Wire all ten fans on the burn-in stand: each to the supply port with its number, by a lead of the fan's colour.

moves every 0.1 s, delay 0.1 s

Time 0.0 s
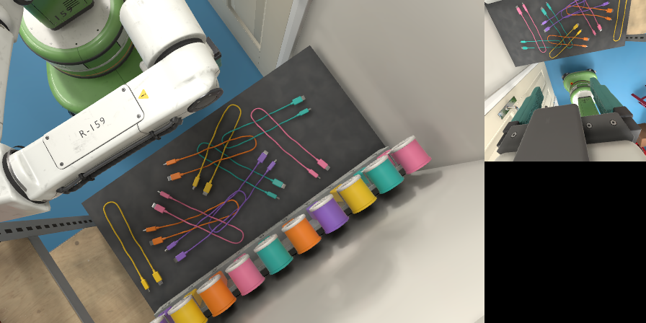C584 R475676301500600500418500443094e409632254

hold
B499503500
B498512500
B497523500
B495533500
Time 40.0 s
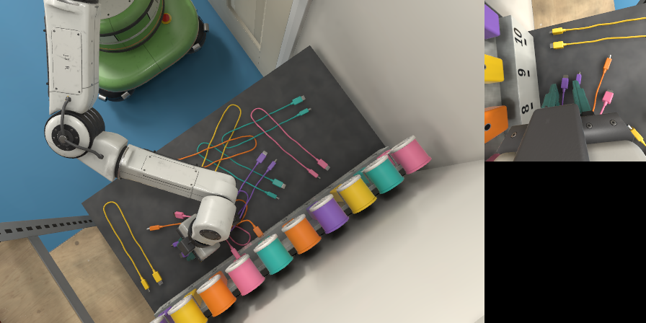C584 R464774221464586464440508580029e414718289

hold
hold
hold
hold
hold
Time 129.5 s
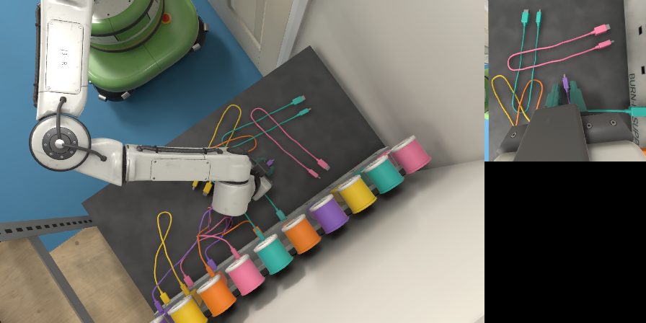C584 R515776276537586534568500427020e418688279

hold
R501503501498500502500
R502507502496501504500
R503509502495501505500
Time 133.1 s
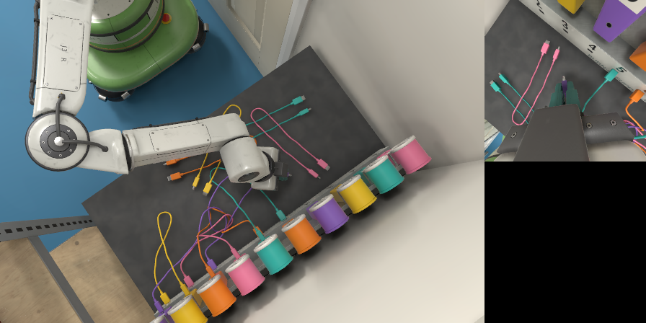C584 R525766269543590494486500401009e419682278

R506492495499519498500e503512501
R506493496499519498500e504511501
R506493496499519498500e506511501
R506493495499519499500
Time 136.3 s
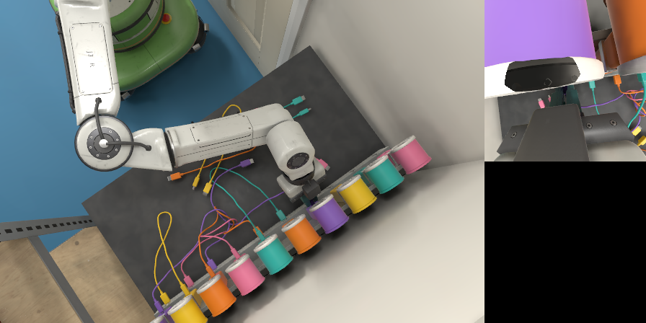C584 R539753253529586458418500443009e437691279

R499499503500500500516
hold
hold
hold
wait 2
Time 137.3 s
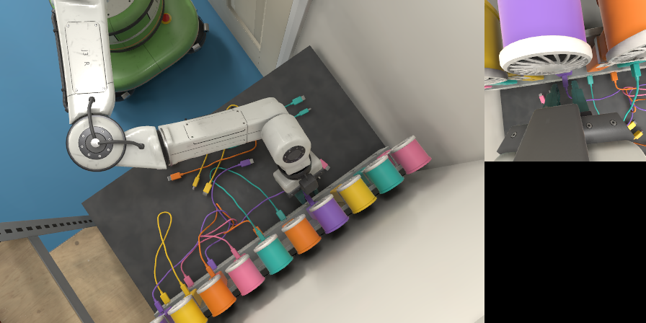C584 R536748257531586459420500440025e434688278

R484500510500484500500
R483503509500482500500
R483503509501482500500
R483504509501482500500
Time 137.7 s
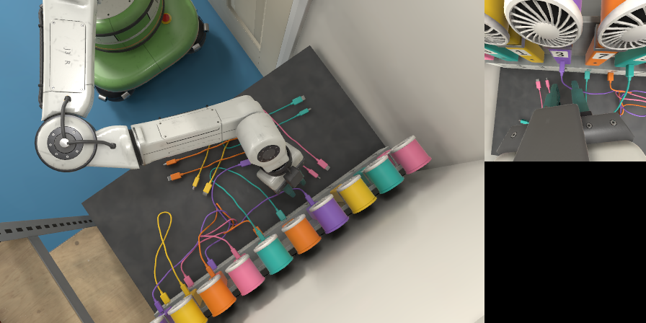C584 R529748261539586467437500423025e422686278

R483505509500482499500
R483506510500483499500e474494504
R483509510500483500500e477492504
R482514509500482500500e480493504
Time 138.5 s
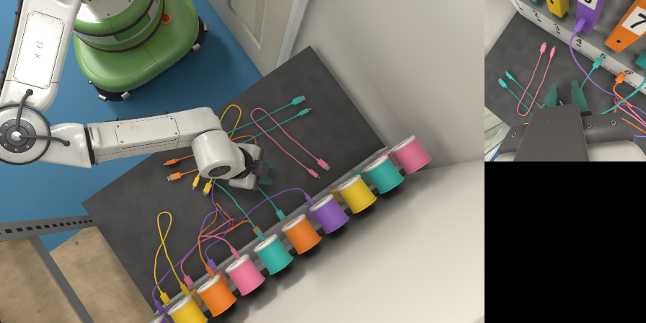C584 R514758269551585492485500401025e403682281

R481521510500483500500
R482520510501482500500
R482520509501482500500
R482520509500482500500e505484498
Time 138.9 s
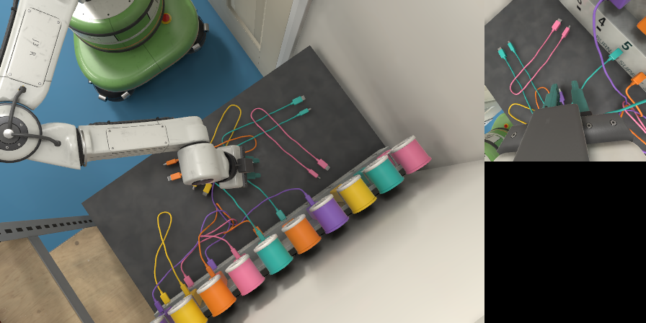C584 R506767273552585506511500401025e400679282

R483518509500484499500e506488497
R486515507500486500500
R490510505500490500500
R496504503
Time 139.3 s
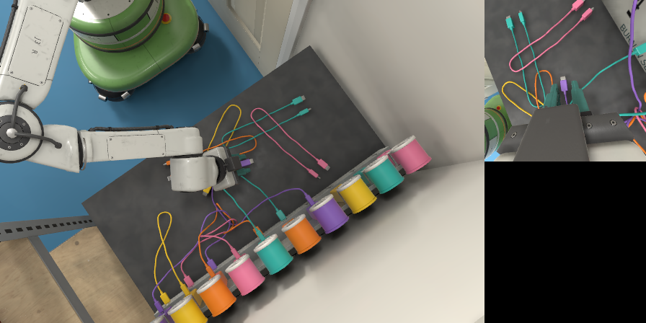C584 R500775276550585517533500406025e402674281

hold
hold
R501507501500500499500
R503514502501501498500
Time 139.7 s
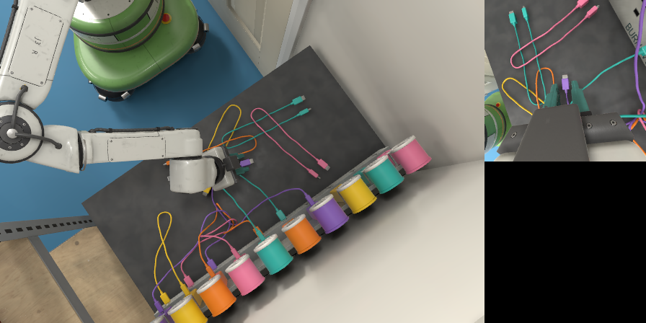C584 R499775277550585519535500406025e401675281

R504516502501501497500
R504514502501501497500
R502508501
hold
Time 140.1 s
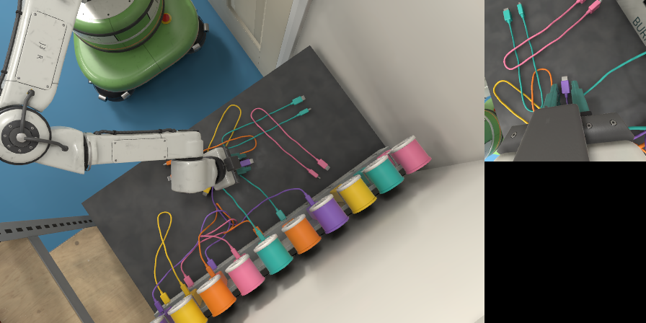C584 R501782278553582519534500406025e401682281

R500500500
hold
R500500500500500500474
hold
hold
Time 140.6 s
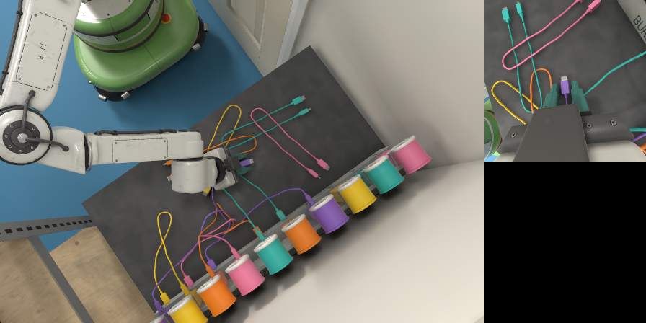C584 R501782278553582519534500406025e401683281

hold
hold
hold
R500497500
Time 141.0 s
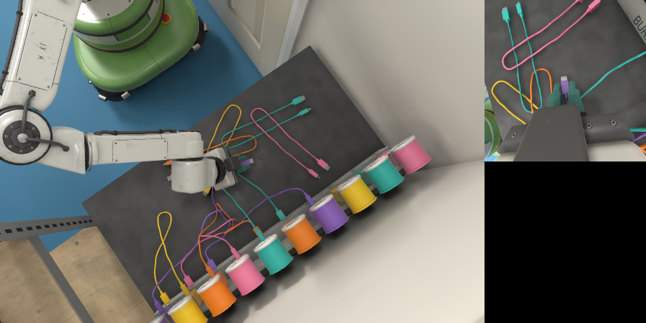C584 R501782278553582519534500406015e402683281

R501485499500503500500e497489500
R504475497500506500500e496482500
R513478496500512500500e496496501
R522486496500516500500
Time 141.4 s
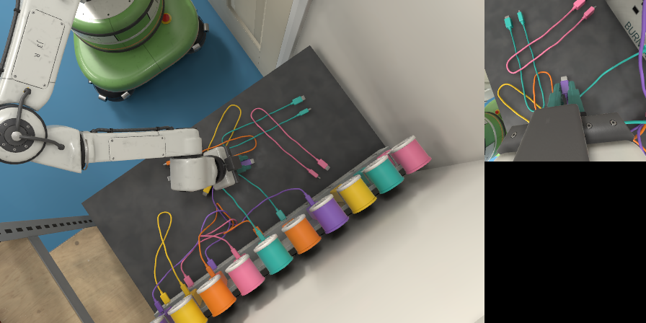C584 R501776277554582517529500404014e401679281

R527491497500519500500
R527491495500520500500
R527491495500520499500
R526491495499520499500
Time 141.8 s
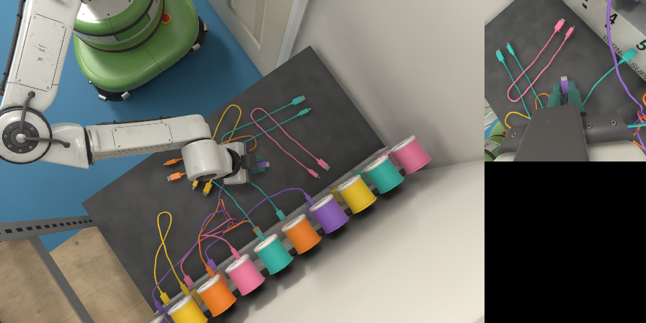C584 R512772275556583502504500400014e400690283

R526491496499520500500
R526491496500519500500
R526492496500519500500e528519500
R526492496500519500500
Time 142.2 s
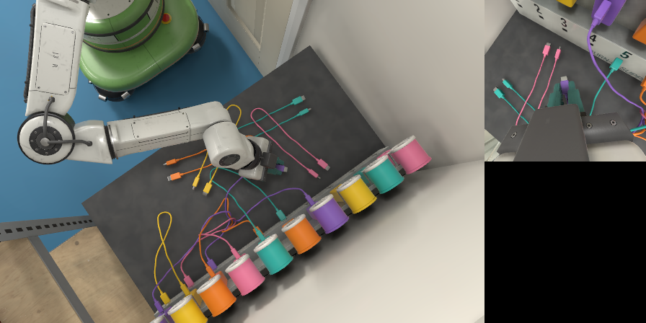C584 R523768273554583486475500403014e407704284

R526493496500519500500
R525496496500520500500
R525498496500520500500
R525500496500519500500e540510503
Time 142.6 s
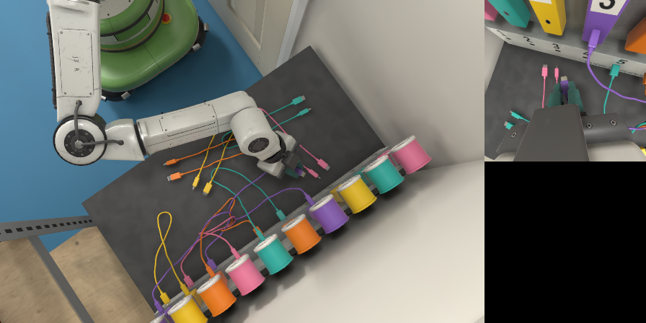C584 R533765272549583473451500413014e421711285

R525506496500519500500e541509505
R525513497499519500500
R521519498500516500500
R517520498500513500500
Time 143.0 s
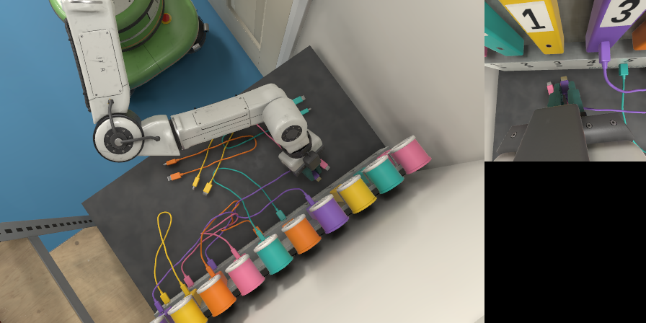C584 R545768270537583459426500433014e438716287

R509513499500507500500
hold
hold
R500500500500500500500
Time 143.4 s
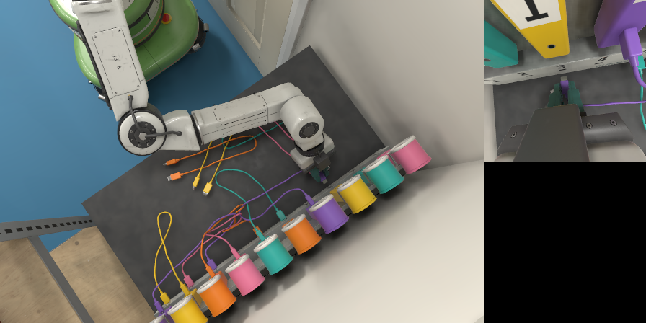C584 R550774269532583455418500443014e446719290

R501500500499500500500
R502499499496500497500
R502499498493500495500
R503499495493500495500e497504501
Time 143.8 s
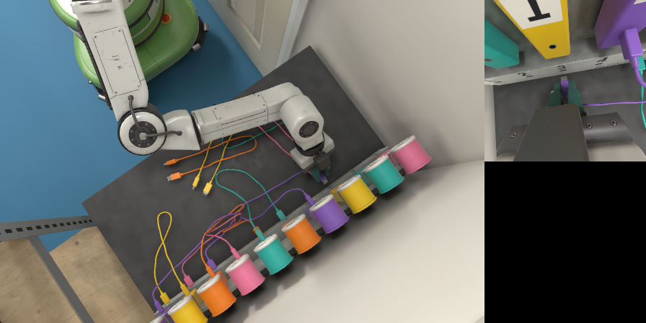C584 R550774269533582453418500443014e446720291

R505500493495500497500
R506500492498500498500
R506500492
R506499491
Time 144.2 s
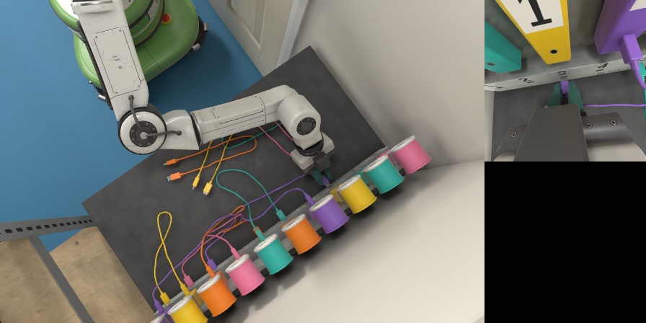C584 R552774266537576447418500443015e446721291

R508499490
R507499491
hold
hold
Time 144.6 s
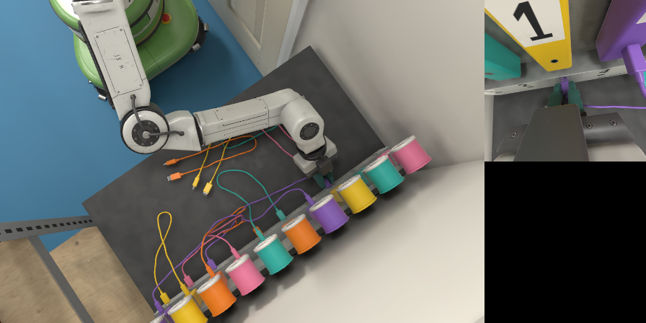C584 R553774264536577448418500443015e447721291

R501499499
R499498502
R498498503
hold
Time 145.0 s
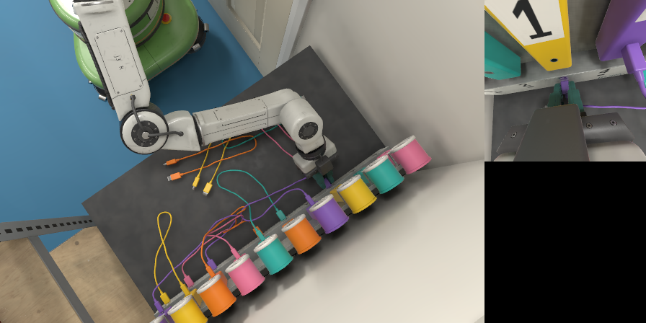C584 R553774264537576447418500443014e446721291

hold
R499498503500500500511
hold
hold
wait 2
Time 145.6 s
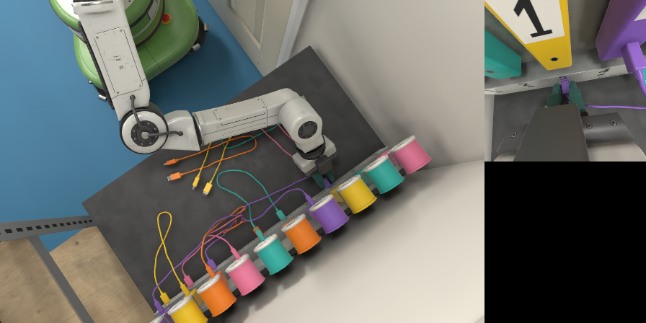C584 R553774265538576447418500442022e446722291

hold
R497494504e498495497
R494484510501499501500
R494482516502495502500
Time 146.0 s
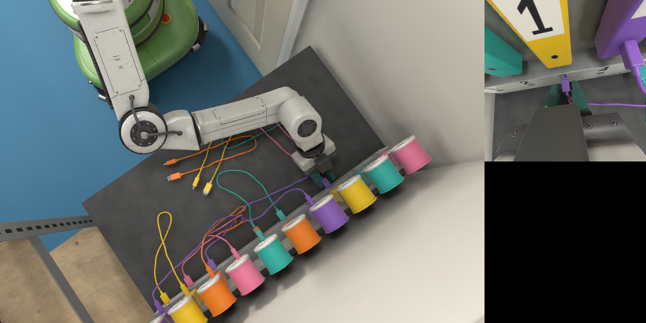C584 R552773266537576447418500443025e446721291

R496490521505490504500
R499499523506487505500
R500505522506486506500e498490494
R500512518505489505500e500493496
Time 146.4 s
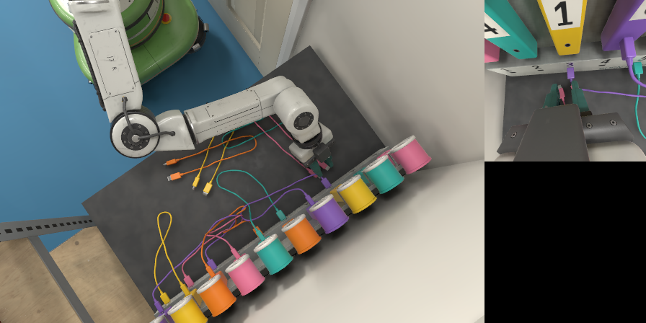C584 R550768274540581456426500433025e443718289

R500519512504493504500
R500519507502496502500
hold
hold
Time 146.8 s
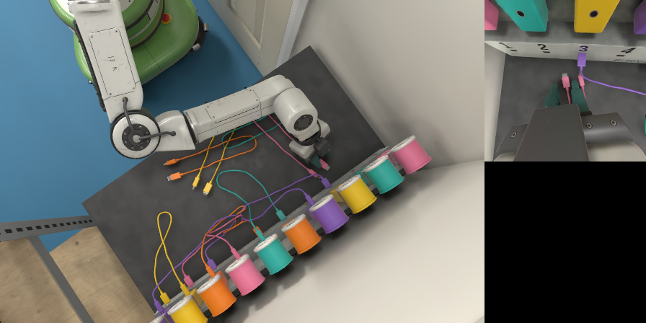C584 R551775280540585466435500424025e443717288

hold
hold
R501507498499499499500
R503514496498499498500
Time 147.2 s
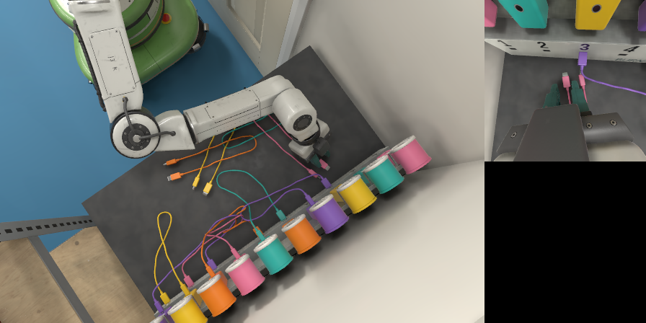C584 R551775280540585466435500424025e443717289

R504516496498498498500
R504514497498498498500
R502508498499499498500
hold
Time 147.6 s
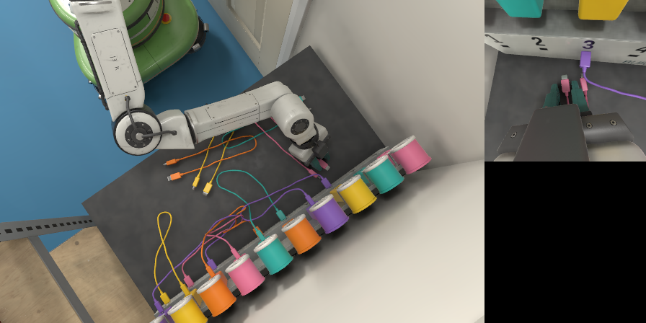C584 R552782278543583464437499422025e443721291

R500500500
hold
R500500500500500500474
hold
hold
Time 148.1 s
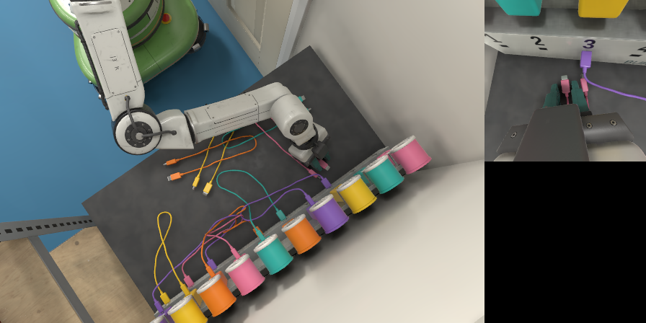C584 R552782278544583465437500422025e442722291

hold
hold
hold
R500497501
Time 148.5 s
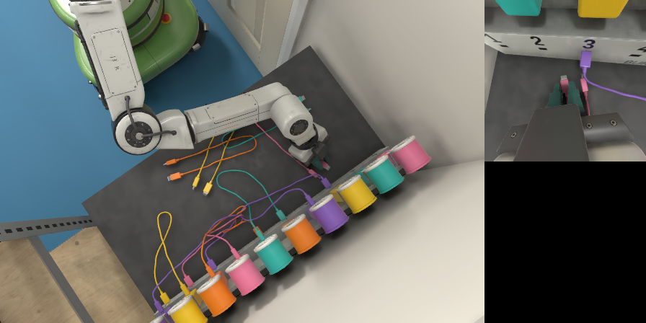C584 R552782278544583465437500422014e442722291

R502486502500503500500e505492496
R506476503501506501500
R517479503502511502500
R526489502503516503500
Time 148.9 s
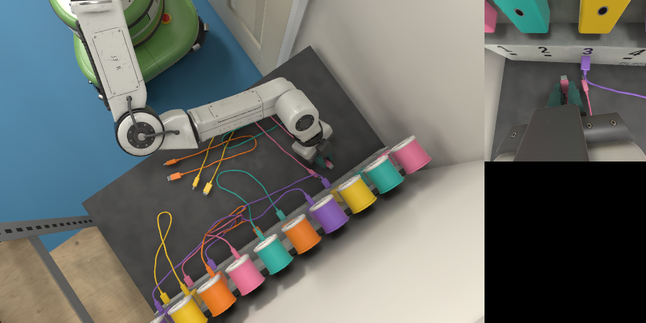C584 R554776279541583463432500426014e445719290

R526495502503516503500
R520496501502513502500
R511497500501507501500
R504499501
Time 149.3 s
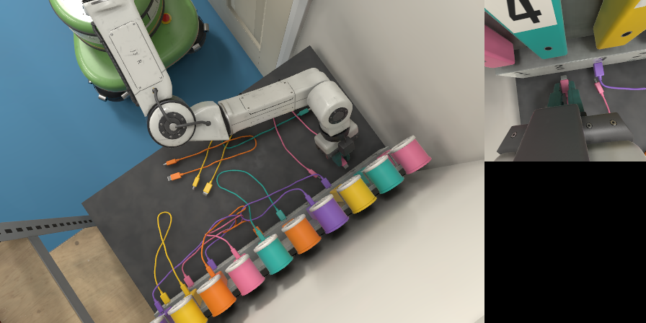C584 R564774279529586459418500442014e461718294

hold
hold
hold
R503500495498500499500e501497499
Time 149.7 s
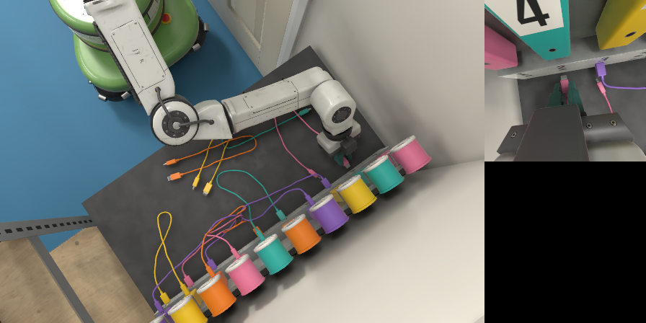C584 R564774279529586459418500443014e463718295

R506500491497500498500e503497500
R507499490498500498500e504498501
R507499490e505497501
R508499489
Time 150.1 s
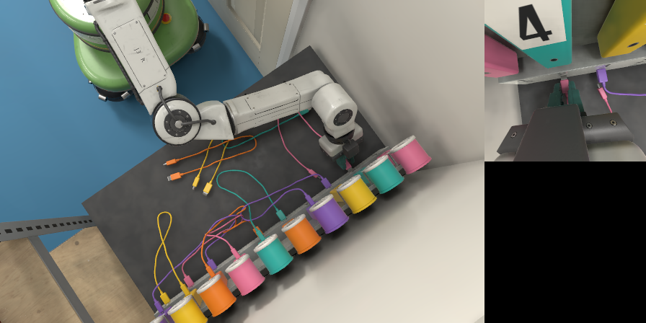C584 R566774277530585457418500443014e464717295

R510499485
R509498486
hold
hold
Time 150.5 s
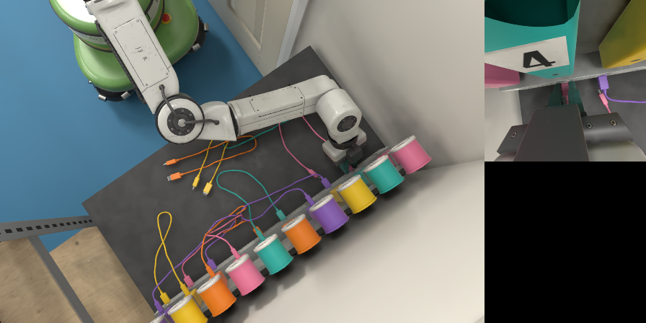C584 R568774274530585457418500443015e466715295

hold
R501499499
R499499502
R498499503
hold
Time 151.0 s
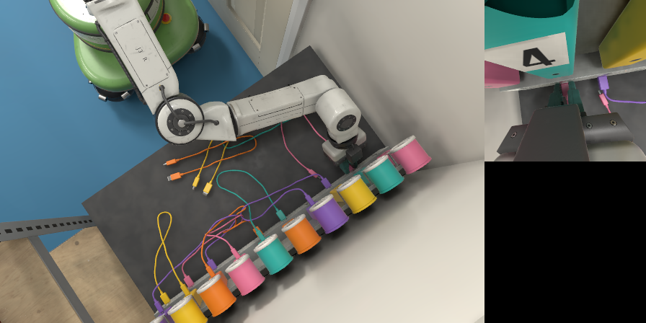C584 R568774274531585456418500443014e465716295

hold
R498499503500500500511
hold
hold
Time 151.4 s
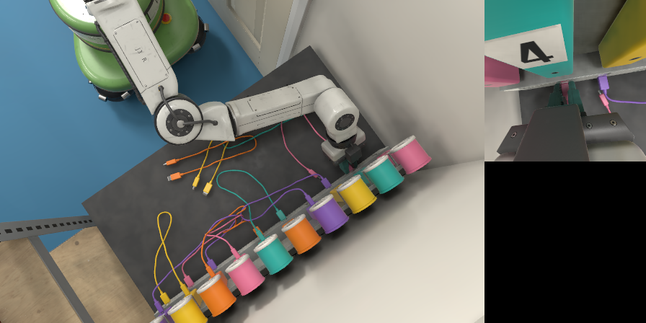C584 R568774274532584456418501442014e465717295

R498499503
hold
hold
R499500501
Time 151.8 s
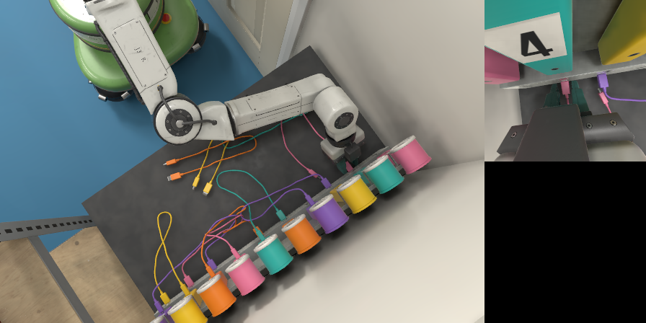C584 R568774275531584456418500442025e464717295

R495502507
R491504513
R490506515e492505499
R491507513
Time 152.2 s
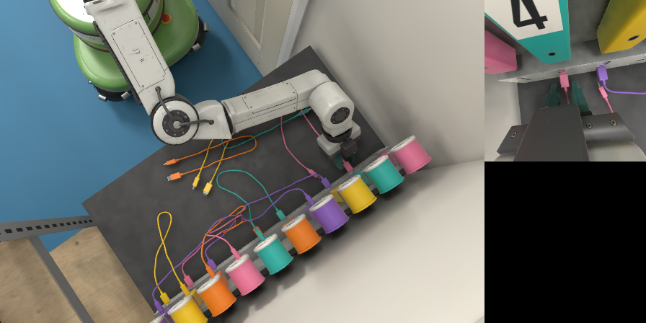C584 R565775279531584456418500442025e463718295

R495504508
hold
hold
R500500500500500501485
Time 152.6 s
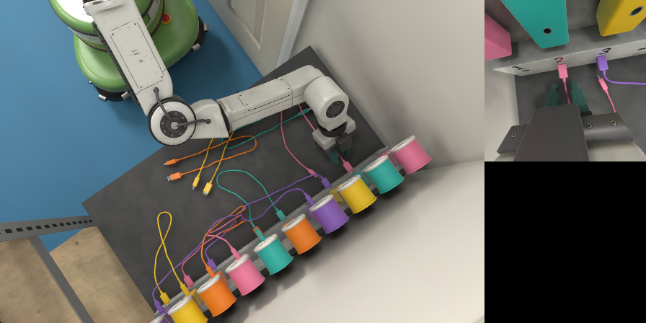C584 R563777281531584456418500442025e461720295

hold
R500499500500500500500
hold
hold
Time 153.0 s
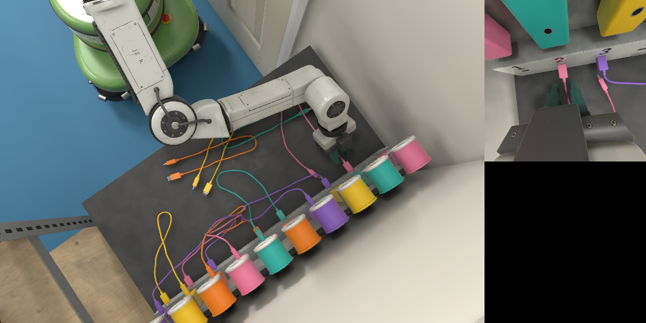C584 R563777281531584456418500442018e461719295

hold
R500500499
R501500497
R503500495
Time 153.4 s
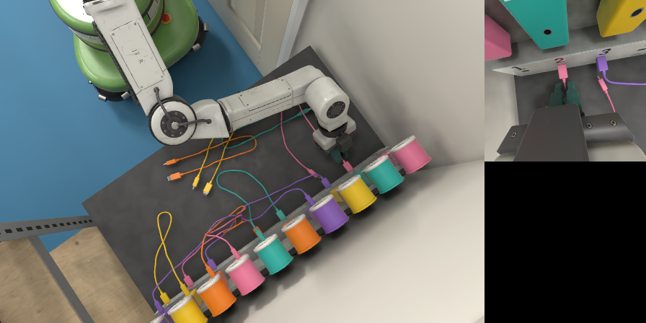C584 R563777281531584456418500442010e461720295

R504499494
R505499494
R505499493
R505498490
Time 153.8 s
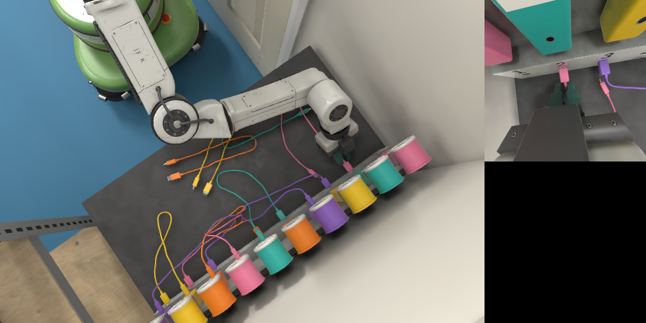C584 R565777280530585457418500442011e462719295

R505498490
R505498490
hold
hold
R500498496
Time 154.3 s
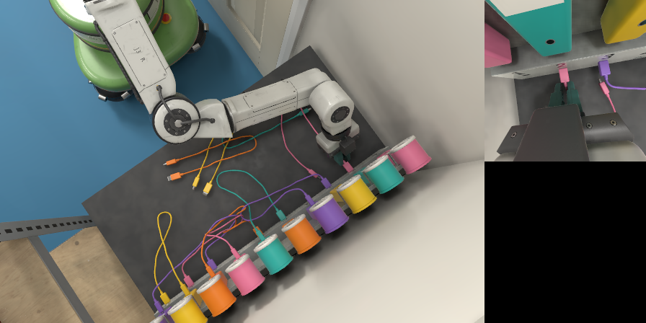C584 R565777280529586458418500443011e463719296

R497498501
R497500503
hold
hold
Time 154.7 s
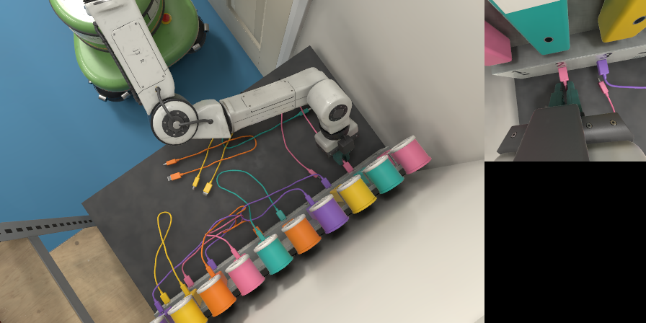C584 R564777280531585456418500443010e462720295

hold
hold
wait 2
R499500501
hold
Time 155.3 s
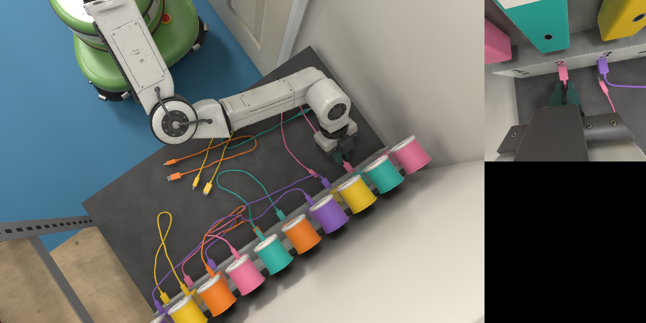C584 R564777280531584456418500442010e462720296

hold
hold
R500499500500500500510
hold
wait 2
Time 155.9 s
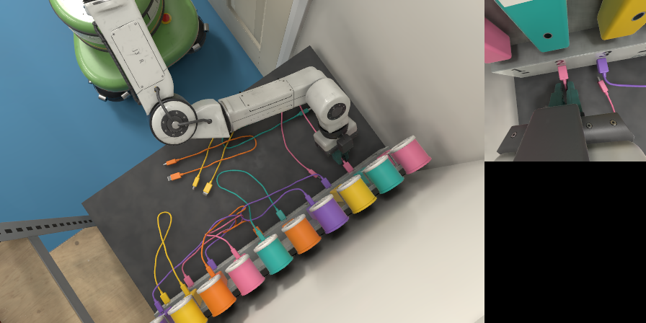C584 R564777280531584456418500442014e461720296

hold
hold
R497493503e497495496
R490480508500499500500e491491491
R478478504501494501500
